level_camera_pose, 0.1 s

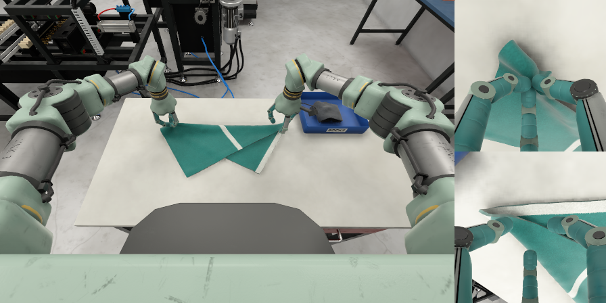R 213 592 505, 0 100 0, -90 0 -44, 46, tips 0 -31 147, 27 15 146, -27 15 147. L -231 608 520, 0 100 -1, 8 1 100, 1, tips 0 11 144, 6 -4 143, -4 -5 142. Base. Head 0 57. Camera 1506, 0 84 54, 100 0 0
R553648376500600500410500456046t500500500i500500500m500500500 L442652380500600499508501600001t500500500i500500500m500500500 B500500500 E500500

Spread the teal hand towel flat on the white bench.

R539641369500600500415500448046m500501500 L442652379500600499508501600017t500480487i478514481m521515481
